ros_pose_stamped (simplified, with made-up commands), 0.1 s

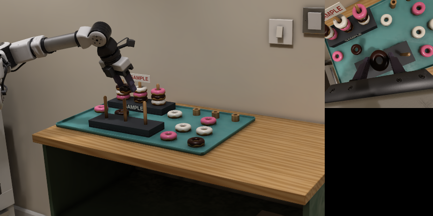R 760 46 149, 45 5 -89, 12 -99 0, 51. Camera -260 -1463 624, 59 76 -29, 78 -62 -5
pose: {position: {x: 0.7597, y: 0.0461, z: 0.1488}, orientation: {x: -0.971, y: -0.058, z: -0.232, w: 0.014}}
gripper: {position: 0.0509}

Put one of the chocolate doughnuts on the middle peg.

pose: {position: {x: 0.7431, y: 0.0410, z: 0.1463}, orientation: {x: -0.969, y: -0.099, z: -0.226, w: 0.025}}
gripper: {position: 0.0499}
